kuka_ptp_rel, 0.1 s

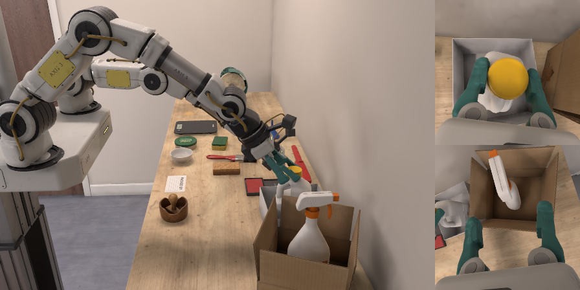R joints 7 39 1 87 1 18 -1, 646 -240 345, 59 -5 -81, -10 -99 -2, 72. L joints -14 81 -2 46 15 3 -13, 739 23 189, 75 -17 -64, -23 -97 0, 46. Torso joints 878. Camera 496 -1027 768, 1 91 -41, 100 -2 -2

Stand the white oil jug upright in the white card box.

R: PTP_REL {A1 -0.01, A2 0.03, A3 -0.01, A4 -0.05, A5 0.00, A6 0.02, A7 0.01}
L: PTP_REL {A1 -0.09, A2 1.65, A3 -0.29, A4 -1.94, A5 0.08, A6 0.34, A7 0.23}
L: GRIP(35.7)
